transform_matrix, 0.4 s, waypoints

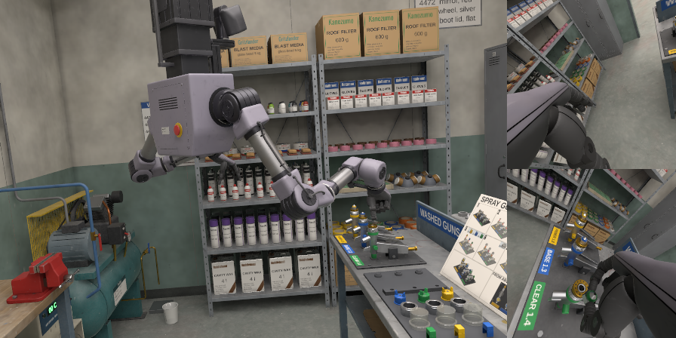R 511 -368 168, -3 -1 -100, 90 43 -3, 7, tips 16 30 108, 22 60 110, 5 45 63, -12 42 56, -28 40 51. L 401 362 283, 0 0 -100, -100 0 0, 96, tips 15 12 123, 26 -105 124, 5 -106 125, -16 -106 122, -40 -102 103. Base. Camera -763 -1224 583, 63 76 -13, 76 -65 -8
right matrix: -0.431 0.902 -0.031 0.511 0.902 0.431 -0.011 -0.368 0.003 -0.033 -0.999 0.168; gripper: 0.007; thumb: 0.016 0.030 0.108; index: 0.022 0.060 0.110; middle: 0.005 0.045 0.063; ring: -0.012 0.042 0.056; little: -0.028 0.040 0.051
left matrix: 0.000 -1.000 0.000 0.401 -1.000 0.000 0.002 0.362 -0.002 0.000 -1.000 0.283; gripper: 0.096; thumb: 0.015 0.012 0.123; index: 0.026 -0.105 0.124; middle: 0.005 -0.106 0.125; ring: -0.016 -0.106 0.122; little: -0.040 -0.102 0.103
base: 0.000 0.000 0.000

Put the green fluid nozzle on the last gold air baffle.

right matrix: -0.503 0.864 -0.030 0.532 0.864 0.503 -0.012 -0.348 0.004 -0.032 -0.999 0.156; gripper: 0.000; thumb: 0.017 0.037 0.106; index: 0.021 0.054 0.106; little: -0.027 0.040 0.050
left matrix: 0.000 -1.000 0.000 0.401 -1.000 0.000 0.000 0.362 0.000 0.000 -1.000 0.283
